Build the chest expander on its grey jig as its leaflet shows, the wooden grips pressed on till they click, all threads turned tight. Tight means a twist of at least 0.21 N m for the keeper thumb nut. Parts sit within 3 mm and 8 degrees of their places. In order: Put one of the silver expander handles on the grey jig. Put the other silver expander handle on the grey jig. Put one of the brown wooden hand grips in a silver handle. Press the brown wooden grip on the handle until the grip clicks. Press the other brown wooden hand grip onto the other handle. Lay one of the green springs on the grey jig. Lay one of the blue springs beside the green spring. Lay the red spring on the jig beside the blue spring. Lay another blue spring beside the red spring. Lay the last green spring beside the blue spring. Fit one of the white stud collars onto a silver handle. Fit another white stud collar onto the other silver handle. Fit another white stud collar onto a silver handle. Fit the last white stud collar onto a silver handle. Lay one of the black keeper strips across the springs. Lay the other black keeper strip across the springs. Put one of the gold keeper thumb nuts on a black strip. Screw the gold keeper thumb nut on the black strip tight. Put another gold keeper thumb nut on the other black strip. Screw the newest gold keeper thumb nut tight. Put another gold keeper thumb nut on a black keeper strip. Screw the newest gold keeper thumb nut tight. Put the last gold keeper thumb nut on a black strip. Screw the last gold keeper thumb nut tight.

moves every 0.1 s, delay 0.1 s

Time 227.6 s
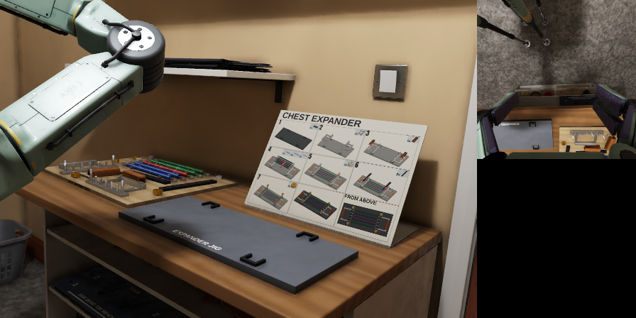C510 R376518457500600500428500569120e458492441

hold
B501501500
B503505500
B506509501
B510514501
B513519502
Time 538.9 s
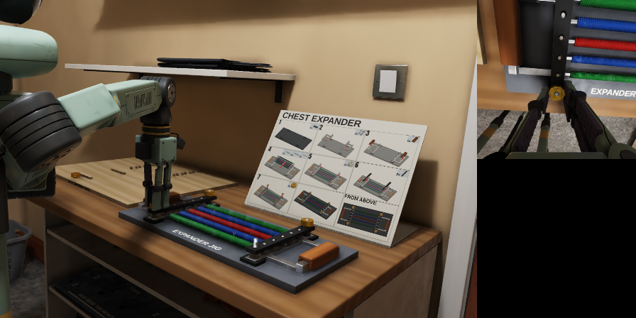C510 R457570492500600499573499432025e430521408

R501500502500557499500e501500500
R501500502500557499500e503502500
R502500501500557499500e502502500
R502500501500557499500e501500500
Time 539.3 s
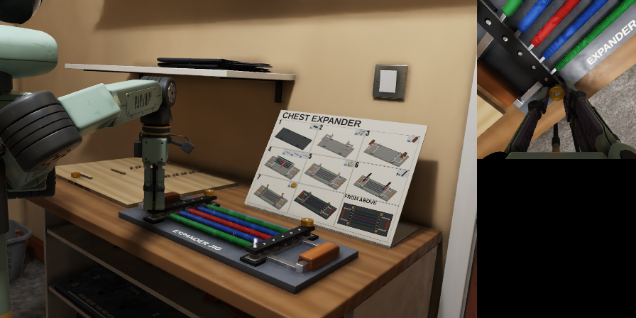C510 R457570493500600499499499400025e430521408

R502500501500557499500e499497501
R501500500500556499500e500500500
R501500500500556499500e501502500
R501500500500555499500e499500500
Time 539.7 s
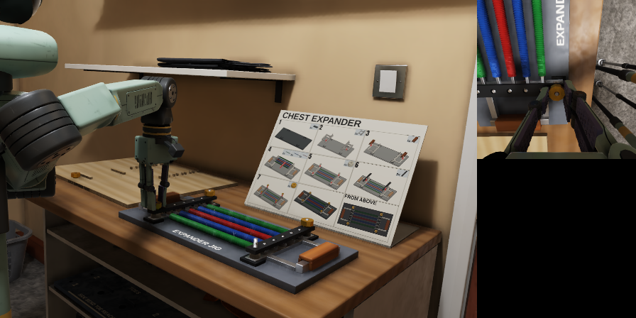C510 R457570493499600499424499435025e430521408

R501500499500552499500e498499500
R501500499500532499500e500502499
R500500499500512499500
hold
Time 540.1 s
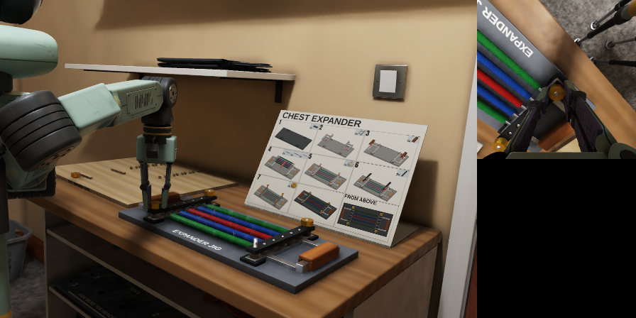C510 R457570493499600500400499498025e430521408

hold
R500500500499477500510
R500500500499453500500e512514500
R500500500500444500500e511517499
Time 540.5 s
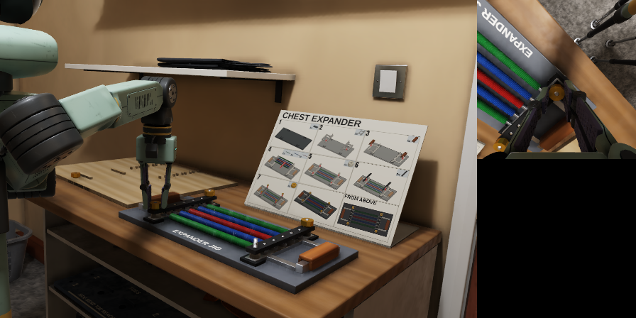C510 R457570493500600499401500487027e432523408

R500500500500443500500e507511500
R500500500500445500500e503505500
R500500500500445500500e502502501
R499500501500444500500e502502500
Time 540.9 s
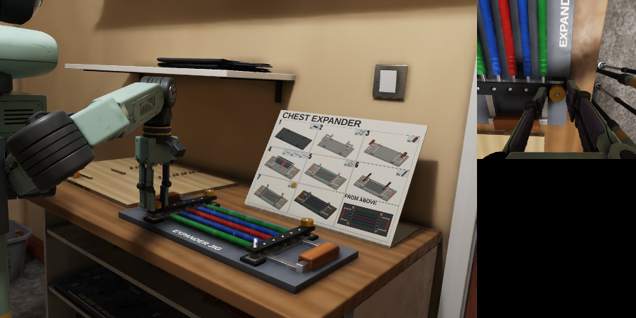C510 R457570493500600499444499417035e435528408

R499501501500445500500e499499500
R499500500499445500500e497495500
R500500499499443500500e497496500
R500500500500444501500e500502499
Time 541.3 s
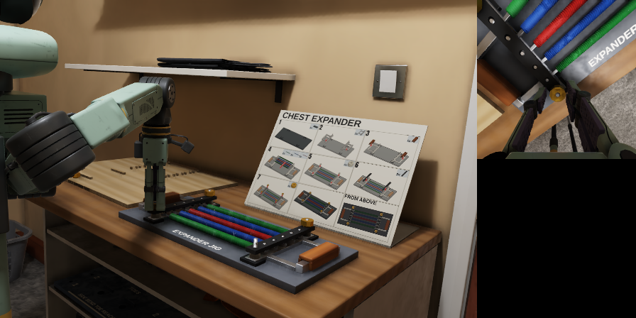C510 R457570493501600499523499403035e435528408

R500500500500445501500e502505499
R500500500500444500500e500502499
R500500500500445500500e499499500
R499500499500444500500e495496499
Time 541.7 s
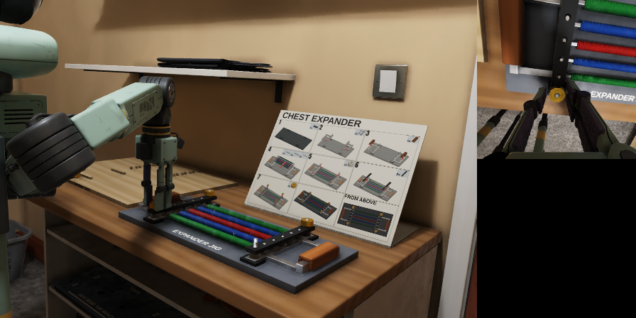C510 R457570493501600500588499452035e435529408

R500500499500445501500e498499499
R500500500499444500500e502502500
R500500500500444500500e500501500
R500500500500443500500e499500500
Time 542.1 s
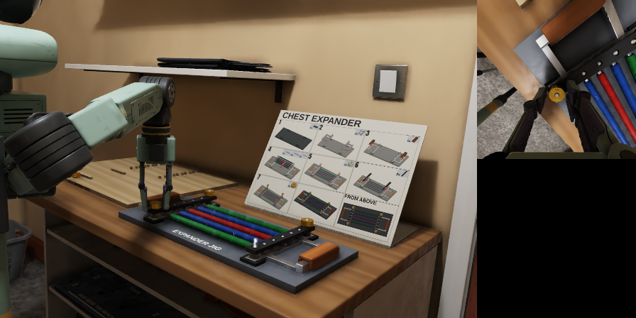C510 R457570493501600500594499533035e434528407

R500500499500444500500e501502501
R501500500499444500500e501500500
R501500500499444501500e501498501
R500500500500444501500e498497500
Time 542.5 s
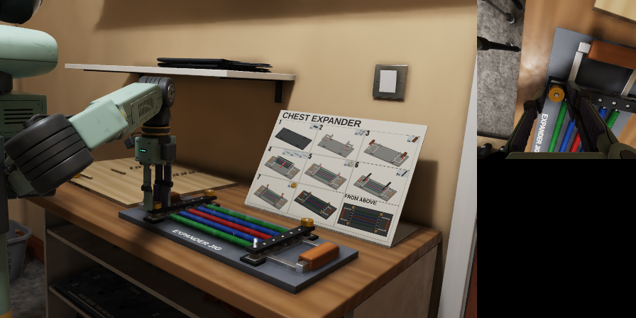C510 R457570493501600500539500592035e434529407

R500500500500444500500e498498500
R500500500500444500500e502502500
R500500500500444500500e504505501
R501500500500445500500e511515502
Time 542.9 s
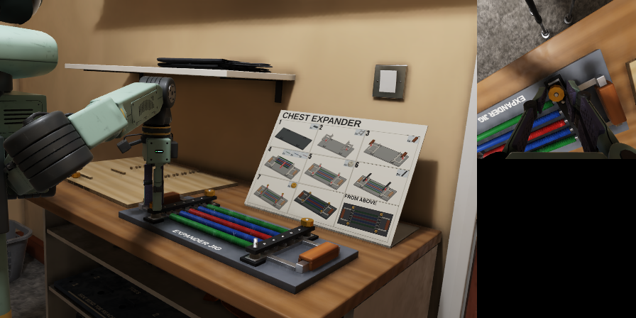C510 R457570493500600500456500590035e434529407

R500500500499453500480
R500500501500490500500e504504501
R500500500500532500500
R499500499500552500500e476466498
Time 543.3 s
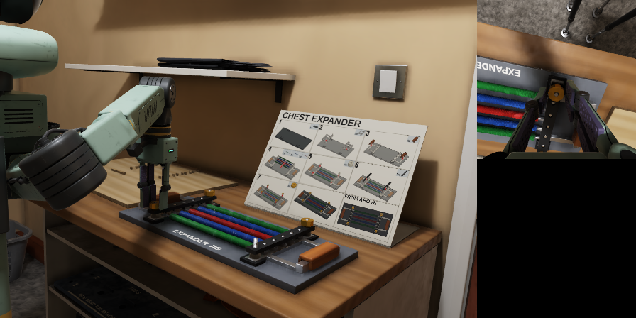C510 R457570493500600500416500554029e438534408

R499500499500556500500
R499500500500557500500e484478501
R499500500500555500500e497497500
R498500500500556500500e501502500
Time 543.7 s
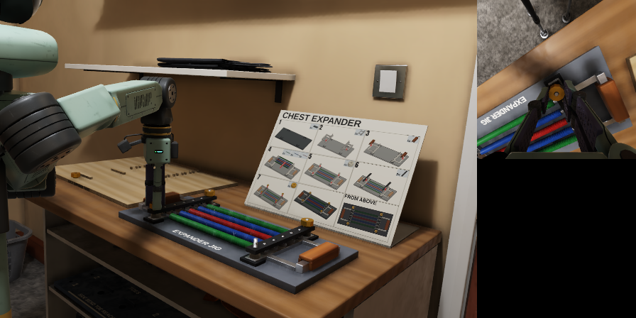C510 R457570493500600500481500598025e429521407

R498500500500557500500e498498499
R498500501500556500500e500499500
R498500501501557500500e501502500
R498500502501556500500e501502500
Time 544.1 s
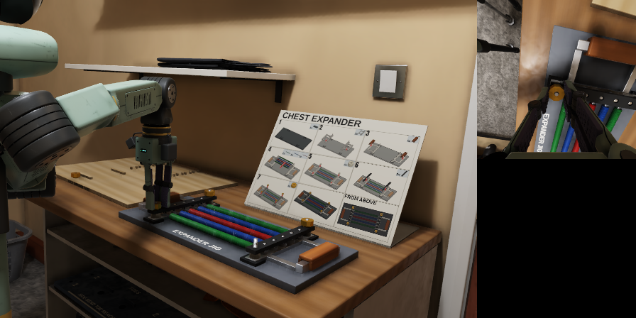C510 R457570492501600499560500580025e429521408

R498500502501556500500e500500500
R499500502501556499500e498498500
R499500502501557499500e500500500
R500500502501557500500e502502500
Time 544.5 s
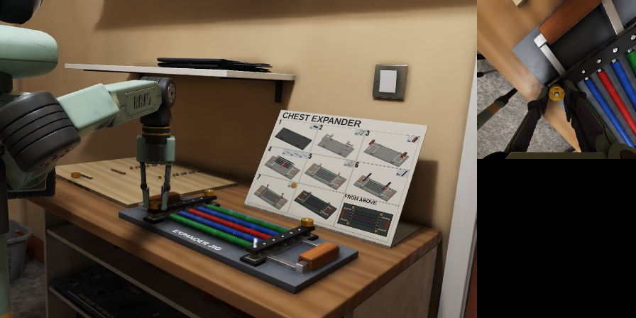C510 R457570492501600499600499509026e429521408

R500500501501556500500e501501500
R500500501500556500500e502500501
R499500501500551500500e502501501
R499500501500535500500e502502500
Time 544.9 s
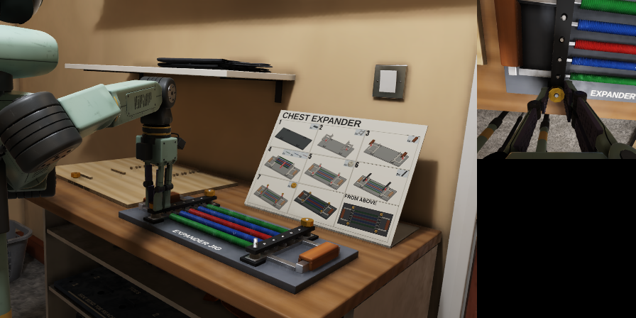C510 R457570493501600499574499433027e430522408

R500500501
hold
hold
R500500501500523500500e500499500
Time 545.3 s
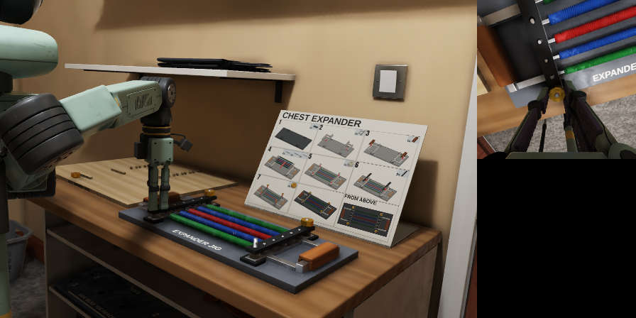C510 R457570493501600499551499414026e431522408

R500500501500547500500e500498500
R499500501500556500500e498496500
R499500501501556500500e500500500
R501500501501556499500e500502499
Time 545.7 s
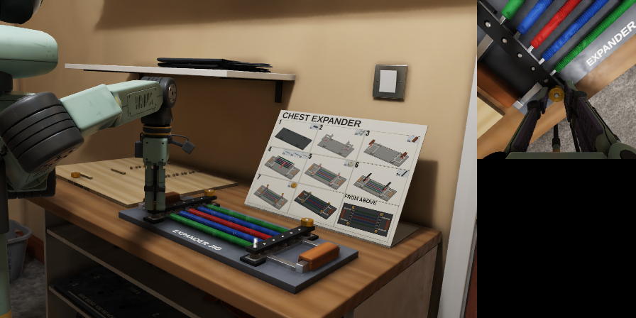C510 R457570493500600499498499400026e430521408

R500500501500556500500e501501499
R499500501500557500500e501501500
R500500501501558499500e497497501
R500500500501556499500e495495500
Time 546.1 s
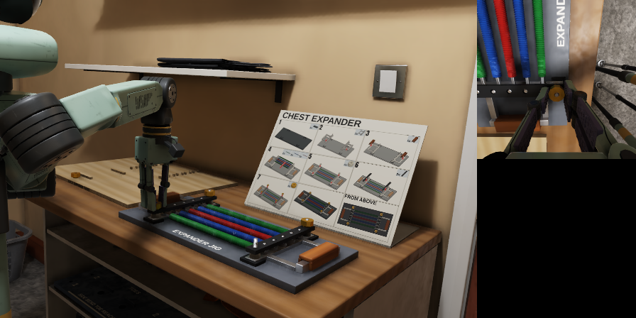C510 R457570493500600499425499434026e431522408

R500500501501552500500e496495500
R500500502501533500500
R501500501500513500500e500499501
hold
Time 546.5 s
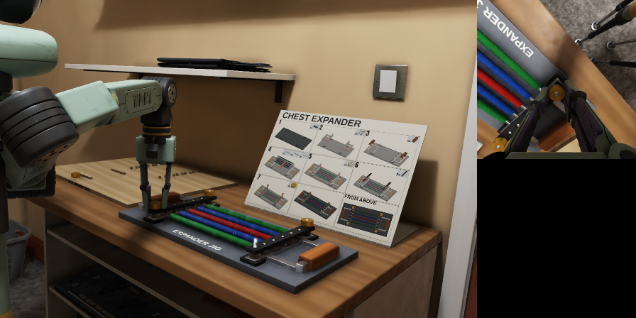C510 R457570493500600499400500497026e429519408

R500500500
R500500500500501500510
hold
hold
hold
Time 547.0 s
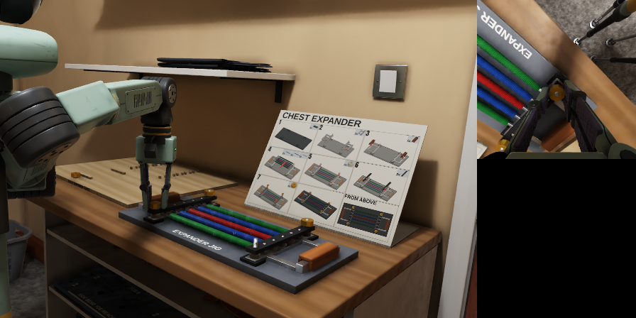C510 R457570493500600499400500499025e429520408

hold
hold
hold
hold
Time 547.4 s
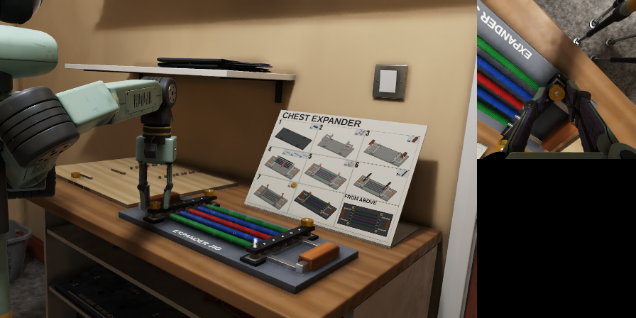C510 R457570493500600499400500500036e429520408

hold
Re503504499
R500497500e506508499
R500489500500499500500
R499481501500497500500
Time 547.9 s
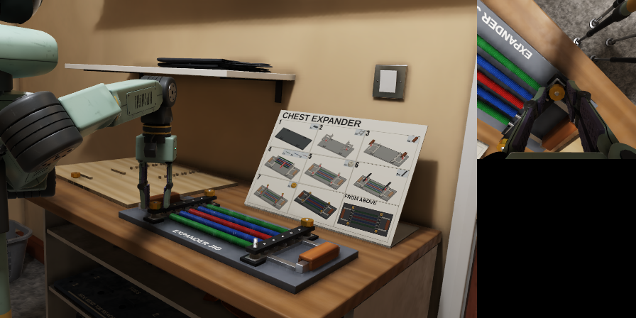C510 R457569493500600499400500500036e430521408

R497479504500492500500
R494483507500486501504
R492488510500483501500
R490491513500482500500
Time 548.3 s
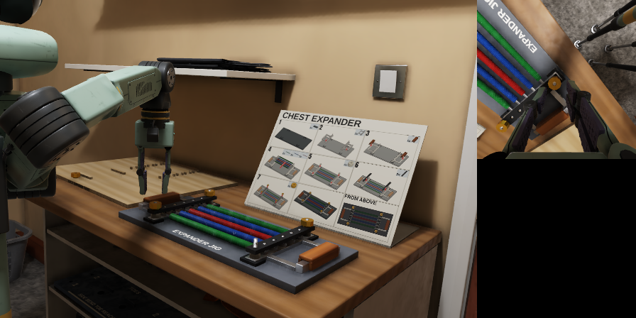C510 R455561495500600499401500485037e432520410

R486494517500482500500
R483497521500482500500
R481499524500482500500e523498517
R478500528500481501500
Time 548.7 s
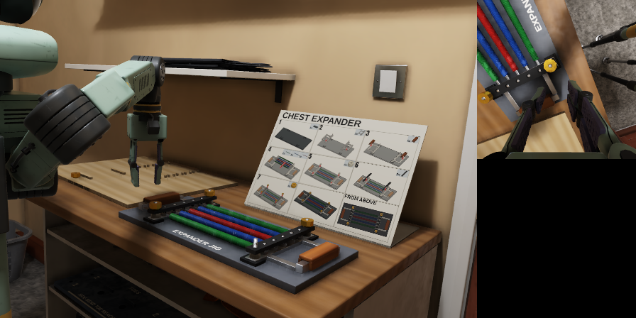C510 R449559502500600499409500458040e438519414

R476502531500482501500e528493527
R473503535500482500500e535497533
R470504539501482500500e541500545
R468505540501482501500e538498552
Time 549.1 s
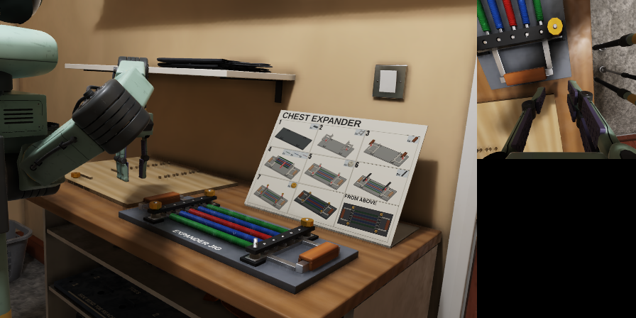C510 R437559516501600499424500435040e451516427

R466505542500482501500e533492558
R466505543500482500500e527490562
R466506544501481500500e519487565
R467506543501482501500e517494566
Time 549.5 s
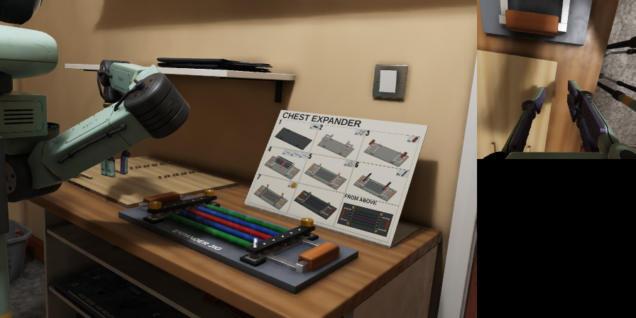C510 R421562534501600498445499417040e465513454

R465506544501482501500e515501573
R466506544501482501500e511509576
R467506543501482501500e505513574
R467506543501482500500e495506568
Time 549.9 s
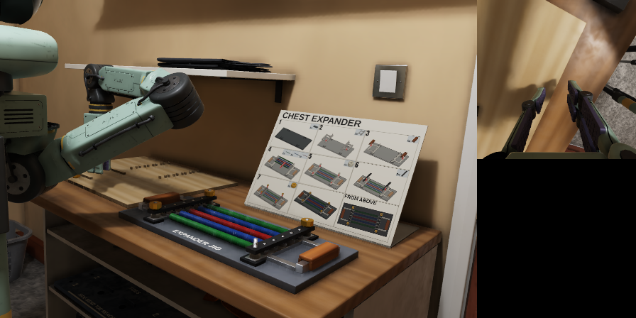C510 R406564552500600499470499405040e469512485

R467507542501482500500e489503562
R469506540501482501500e489515561
R473506536501482501500e489520554
R475507533501482500500e485513544
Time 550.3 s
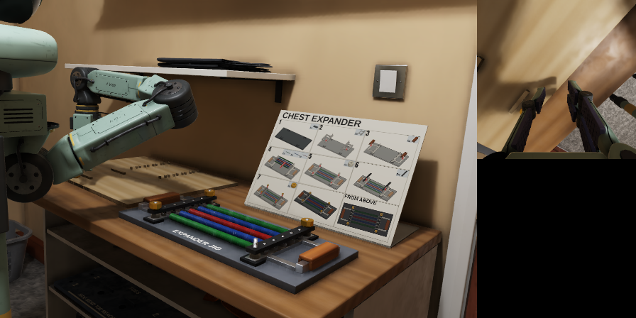C510 R391567569500600499498499400040e464516514

R478506529501482500500e484508535
R481505526501482500500e486508530
R484506523501482501500
R486506520501482500500
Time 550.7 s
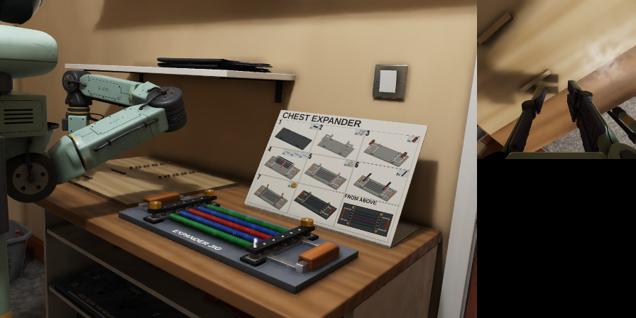C510 R381569581500600499525499403040e456521532

R489505515501482500500
R491504512501482500500
R495503508500486500500
R497502504500490500500
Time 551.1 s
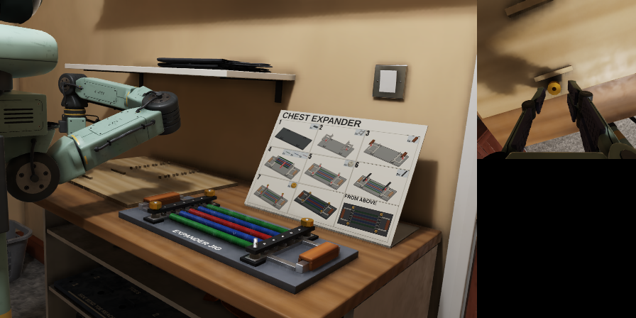C510 R376572587501600500550499413040e452524539

R498502502
hold
R500500500
hold
R500501500
R501507499500499501500
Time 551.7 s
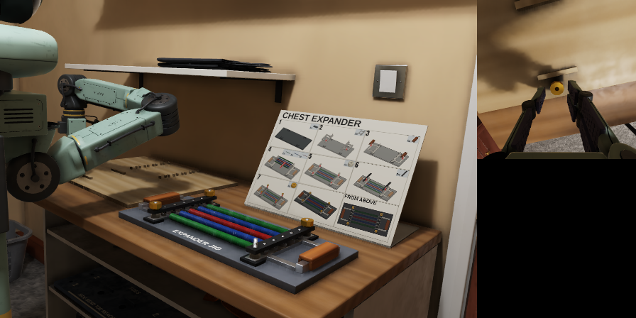C510 R375572588501600500555499417040e451525541

R501513499
R501513499
R500509499
R500504500
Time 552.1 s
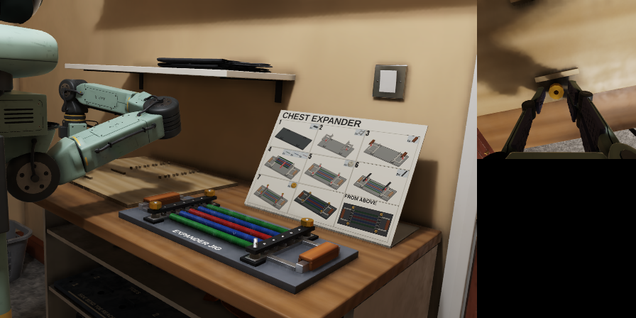C510 R375576587500600500556500417040e452527541

hold
hold
R500500500500500500476
hold
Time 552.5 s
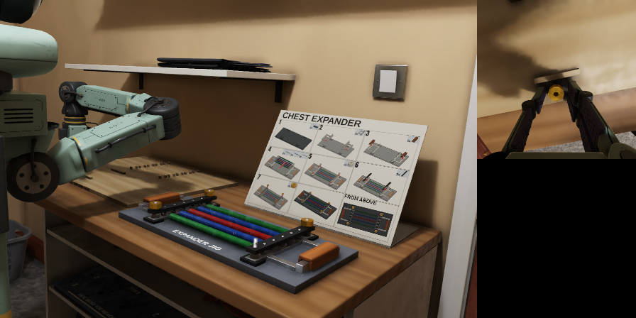C510 R375578587500600500556500417040e452528541

hold
hold
hold
hold
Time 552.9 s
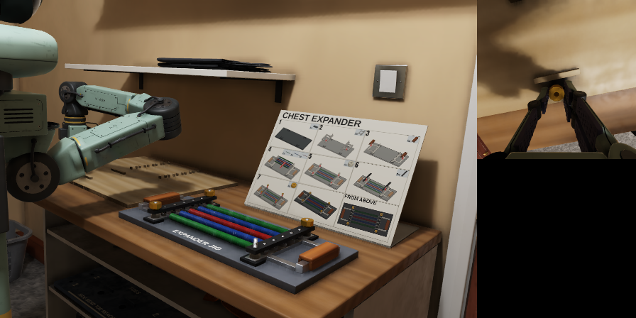C510 R375578587500600500556500417026e452528541

hold
hold
R501497498500498500500
R504492495500494500500
R510488489500489500500
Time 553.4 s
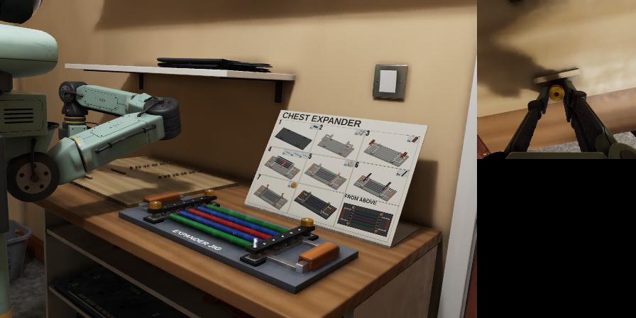C510 R376577587500600500557500418025e452528540

R516488482500484500500e514504484
R522489474500482500500e520508477
R529491466500481500500e524501464
R534492461500480499500e526495453
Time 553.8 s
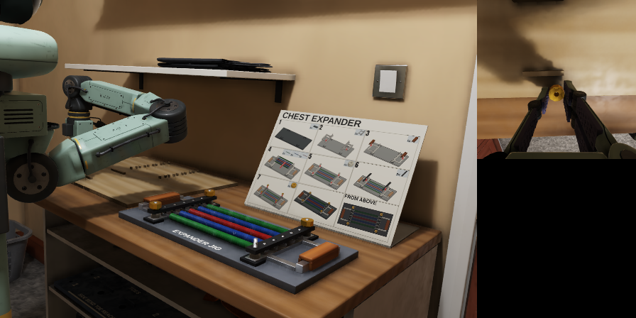C510 R382572580499600500573501431025e458529534

R534492459499481499500e524499452
R535493459499481500500e522500446
R537494458499481500500e519497438
R537495457499480500500e514497434
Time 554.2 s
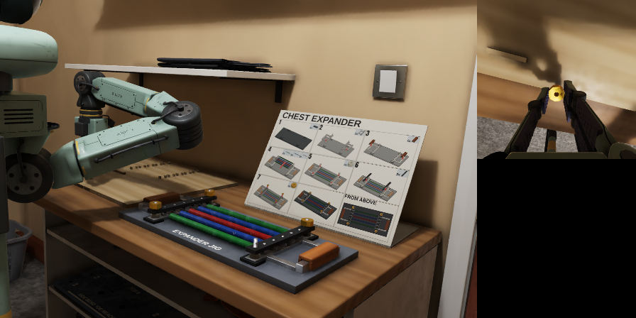C510 R398569563500600501590501455025e470529512

R536495458499480499500e508495431
R536496458499481499500e502496429
R536496457499481500500e497501428
R536496457499480500500e491502427
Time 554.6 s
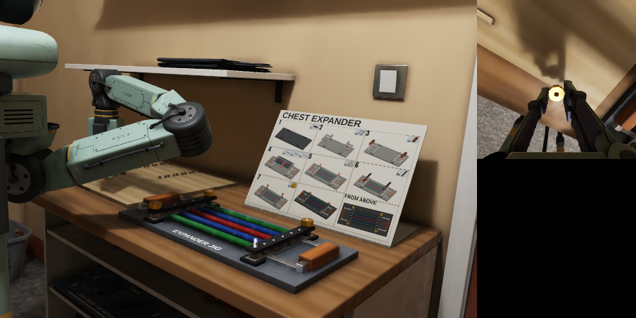C510 R414567546500600501599500483025e476528482

R536496459499481500500e483500429
R536496459499481500500e476500431
R536496458499481499500e471502433
R535497459499481499500e467502440
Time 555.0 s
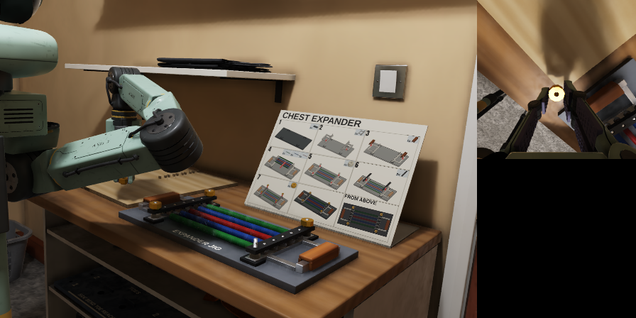C510 R431565528499600501599501513025e470529450

R535497459499481500500e463501445
R536496458499481500500e460500450
R536496458500480499500e459500456
R537497458500480499500e458497463
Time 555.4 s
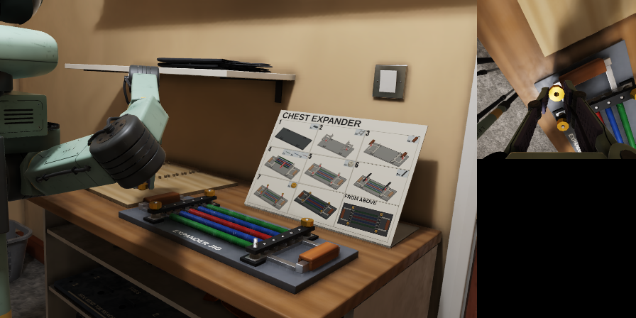C510 R447564510499600500592501540025e456531425

R536498458499481500500e459492470
R536498459499481499500e462490477
R536498460499481499500e465486483
R536498459499481499500e467483488
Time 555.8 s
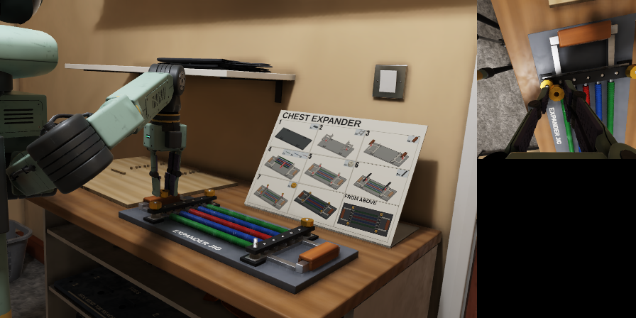C510 R463563493499600500576500565025e439529410

R537498457500480499500e476492491
R537498458500480499500e485498494
R538499458499480499500e491499496
R536498460499481499500e498502498
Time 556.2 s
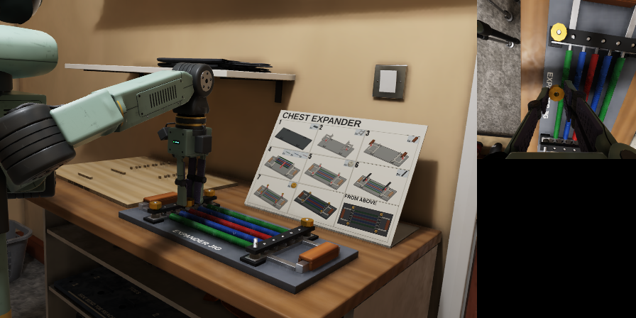C510 R480562475499600501554500584025e428526405

R537498459499481499500e498497500
R537499458499480500500e502498502
R535499461499481499500e508505502
R532500465500481499500e509503503
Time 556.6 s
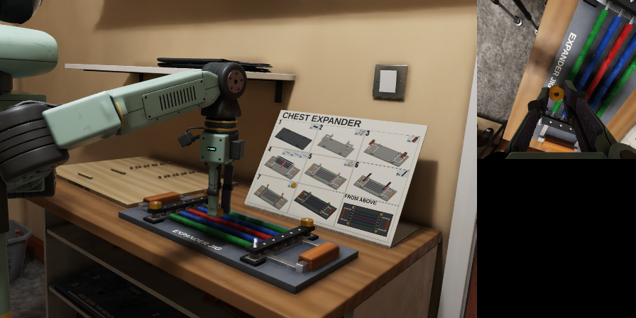C510 R496561458499600500527500596025e427525405

R527500471500480499500e506494505
R519499480499483499500e506494505
R513499488499487499500e505499503
R508500494499491499500
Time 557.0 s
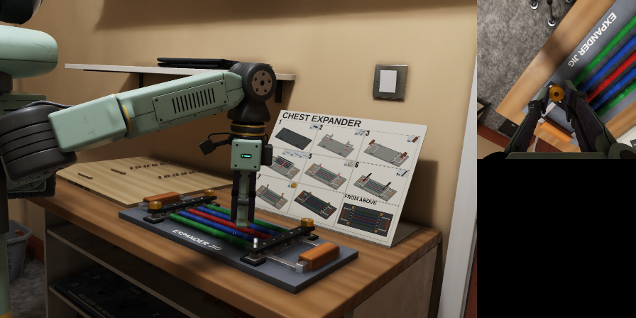C510 R507561445499600501500499600025e430525406

hold
R501499500
hold
hold
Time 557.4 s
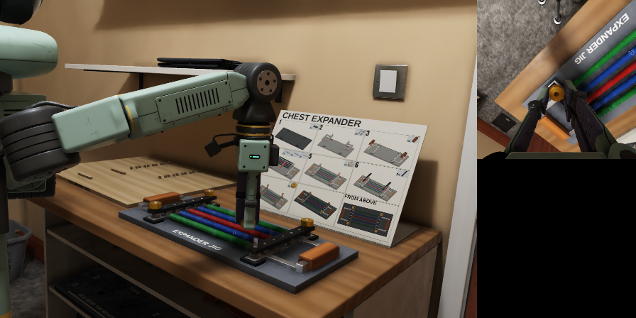C510 R509561443500600500492500600025e431526407

R504502500500494500500
R508504499500488500500
R508505499500487501500
R507504499500489500500
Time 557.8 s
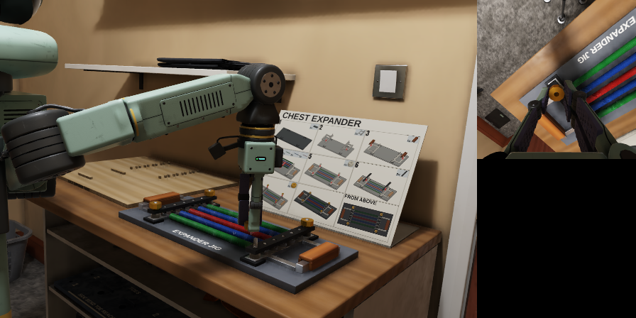C510 R512562443500600500481500598025e432527407

R505504499500492500500
R503505499500495500500
R503507499500497500500
R503508500
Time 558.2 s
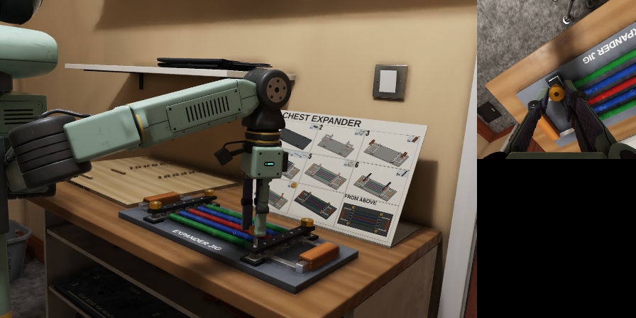C510 R514564443500600500470500595025e435529408

R500506502
R498503503
R497503501
R497503498
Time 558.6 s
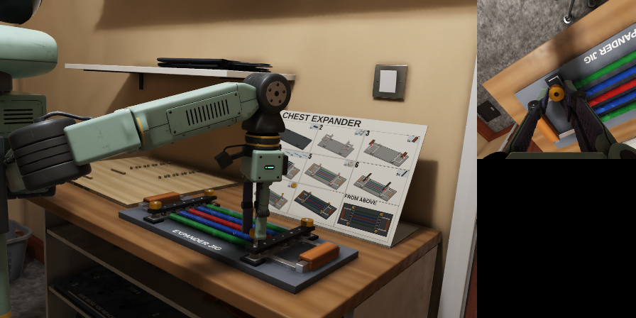C510 R514565443500600500469500595025e435529407

R499503497
R502503498
R501503500
R500506501
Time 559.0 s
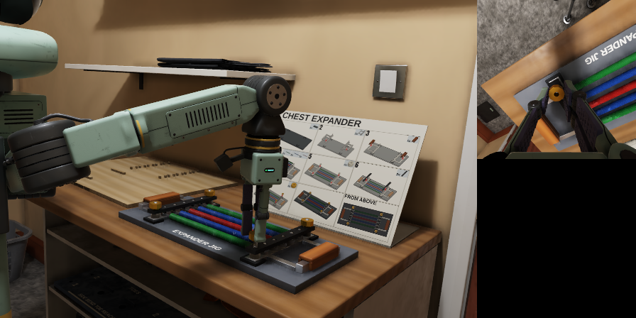C510 R514566443499600500469500595025e434530407

R500507501
R500507501500504500500
R500504500500523500500
R500503500500544500500
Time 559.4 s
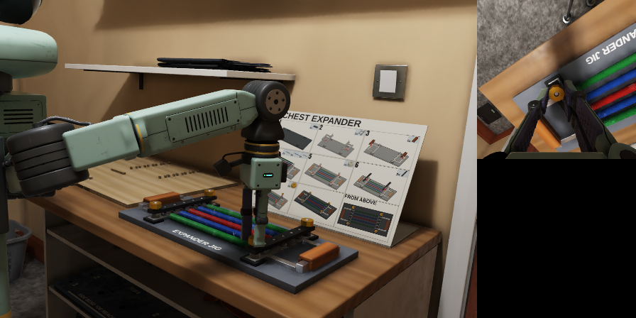C510 R513569443500600500476500597026e434531406

R500503500500554500500
R500503501500556500500
R500503501500556500500e494486502
R500503501500557500500
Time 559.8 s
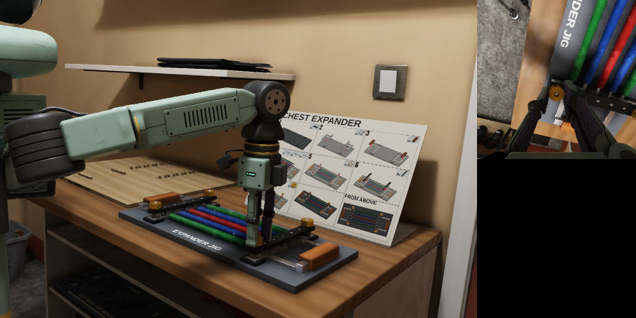C510 R513569443500600500552500585025e433527407

R500503501500556500500
R500503501500556500500e499501499
R500503501500556500500
R500503501500557500500e500503499
